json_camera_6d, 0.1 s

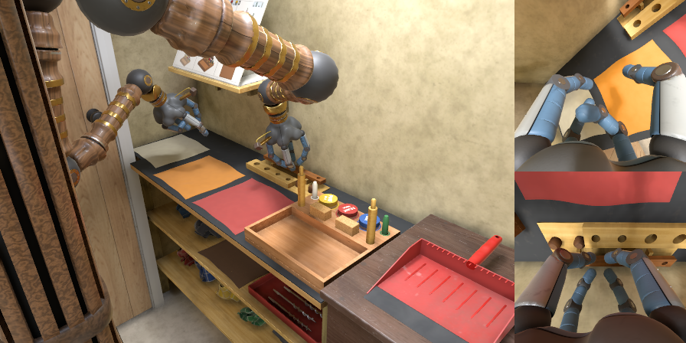R 121 -34 1487, 28 75 59, 6 -63 77, 29, tips 0 -25 179, 24 0 179, 0 24 179, -24 0 179. L -239 -158 1566, 48 45 76, 74 27 -62, 77, tips 0 67 179, 32 0 179, 0 -30 179, 26 0 114. Base. Camera 1531, -5 -89 -46
{"right": {"position": [0.121, -0.034, 1.487], "rotation": [-0.958, 0.178, 0.225, 0.064, -0.632, 0.773], "gripper": 0.029, "thumb": [0.000, -0.025, 0.179], "index": [0.024, 0.000, 0.179], "middle": [0.000, 0.024, 0.179], "ring": [-0.024, 0.000, 0.179]}, "left": {"position": [-0.239, -0.158, 1.566], "rotation": [0.480, -0.854, 0.200, 0.737, 0.268, -0.621], "gripper": 0.077, "thumb": [0.000, 0.067, 0.179], "index": [0.032, 0.000, 0.179], "middle": [0.000, -0.030, 0.179], "ring": [0.026, 0.000, 0.114]}, "base": [0.000, 0.000, 0.000]}

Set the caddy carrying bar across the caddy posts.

{"right": {"position": [0.124, -0.030, 1.500], "rotation": [-0.958, 0.180, 0.223, 0.058, -0.639, 0.767], "gripper": 0.030, "thumb": [0.000, -0.025, 0.179], "index": [0.024, 0.000, 0.179], "middle": [0.000, 0.024, 0.179], "ring": [-0.024, 0.000, 0.179]}, "left": {"position": [-0.239, -0.158, 1.566], "rotation": [0.480, -0.854, 0.200, 0.736, 0.268, -0.621], "gripper": 0.077, "thumb": [0.000, 0.067, 0.179], "index": [0.032, 0.000, 0.179], "middle": [0.000, -0.030, 0.179], "ring": [0.026, 0.000, 0.114]}, "base": [0.000, 0.000, 0.000]}
